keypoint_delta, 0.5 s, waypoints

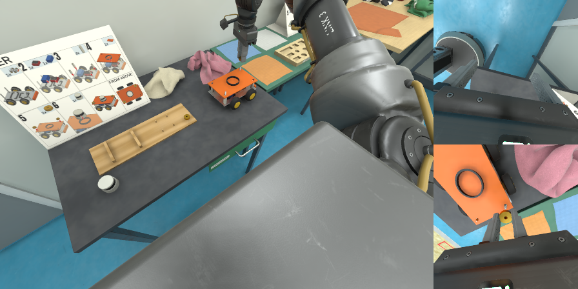R 108 409 711, 0 100 0, -39 0 92, 23. L -558 363 21, 0 100 0, -65 0 76, 110. Base. Head -36 58. Camera 1325, 0 84 54, 100 0 0

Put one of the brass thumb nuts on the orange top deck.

R500524500491500521509500479 L500500499502500502500501501
